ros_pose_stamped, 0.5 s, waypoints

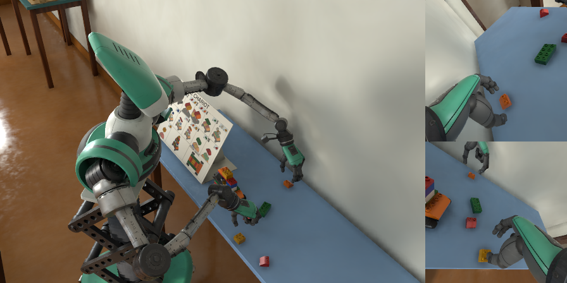R 463 -39 80, 0 -1 -100, 90 43 0, 44, tips 15 17 124, 23 76 126, 6 76 125, -10 40 66, -21 39 59. L 611 282 56, -1 0 -100, -71 70 1, 57, tips 15 -11 124, 23 -83 125, 6 -83 125, -10 -40 66, -22 -39 60. Base. Camera 519 -1072 1285, -14 77 -63, 98 20 3
right_pose: {position: {x: 0.4625, y: -0.0386, z: 0.0795}, orientation: {x: 0.534, y: 0.845, z: -0.005, w: 0.004}}
right_gripper: {position: 0.0435}
right_thumb: {thumb_x: 0.0147, thumb_y: 0.0171, thumb_z: 0.1242}
right_index: {index_x: 0.0233, index_y: 0.0757, index_z: 0.1256}
right_middle: {middle_x: 0.0057, middle_y: 0.0756, middle_z: 0.1250}
right_ring: {ring_x: -0.0100, ring_y: 0.0401, ring_z: 0.0656}
right_little: {little_x: -0.0212, little_y: 0.0392, little_z: 0.0593}
left_pose: {position: {x: 0.6115, y: 0.2821, z: 0.0557}, orientation: {x: 0.387, y: -0.922, z: 0.000, w: 0.007}}
left_gripper: {position: 0.0572}
left_thumb: {thumb_x: 0.0148, thumb_y: -0.0109, thumb_z: 0.1243}
left_index: {index_x: 0.0233, index_y: -0.0833, index_z: 0.1251}
left_middle: {middle_x: 0.0060, middle_y: -0.0830, middle_z: 0.1254}
left_ring: {ring_x: -0.0099, ring_y: -0.0403, ring_z: 0.0658}
left_little: {little_x: -0.0215, little_y: -0.0389, little_z: 0.0596}
base: {forward: 0.0000, left: 0.0000, turn_left: 0.000}

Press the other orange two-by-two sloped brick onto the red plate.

right_pose: {position: {x: 0.4622, y: -0.0384, z: 0.0799}, orientation: {x: 0.534, y: 0.845, z: -0.005, w: 0.004}}
right_thumb: {thumb_x: 0.0148, thumb_y: 0.0167, thumb_z: 0.1242}
right_index: {index_x: 0.0233, index_y: 0.0758, index_z: 0.1256}
right_middle: {middle_x: 0.0057, middle_y: 0.0757, middle_z: 0.1249}
right_ring: {ring_x: -0.0101, ring_y: 0.0403, ring_z: 0.0653}
right_little: {little_x: -0.0215, little_y: 0.0395, little_z: 0.0590}
left_pose: {position: {x: 0.6144, y: 0.2820, z: 0.0424}, orientation: {x: 0.399, y: -0.917, z: -0.001, w: 0.003}}
left_gripper: {position: 0.0576}
left_thumb: {thumb_x: 0.0148, thumb_y: -0.0101, thumb_z: 0.1243}
left_index: {index_x: 0.0233, index_y: -0.0835, index_z: 0.1251}
left_middle: {middle_x: 0.0060, middle_y: -0.0831, middle_z: 0.1254}
left_ring: {ring_x: -0.0100, ring_y: -0.0399, ring_z: 0.0662}
left_little: {little_x: -0.0207, little_y: -0.0395, little_z: 0.0596}
base: {forward: -0.0001, left: 0.0002, turn_left: 0.000}
